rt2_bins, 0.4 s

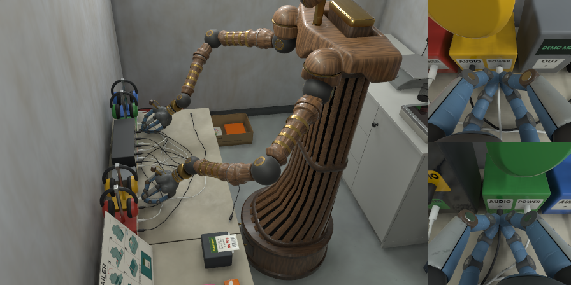R 847 -252 49, 81 1 -59, -41 -71 -57, 4, tips 0 -11 177, 10 1 176, 2 13 178, -13 -3 177. L 848 283 51, 80 0 -59, 42 -71 57, 3, tips 0 9 177, 10 -1 177, 2 -14 178, -11 3 177. Base. Camera 723 1539 1381, -12 -76 -63, -99 15 1

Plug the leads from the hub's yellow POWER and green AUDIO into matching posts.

0 133 127 129 128 128 128 255 128 128 128 128 128 128 128 128 128 128 128 128 134 128 129 128 128 128 255 128 129 129 131 128 130 128 126 130 125 127 130 128 128 128
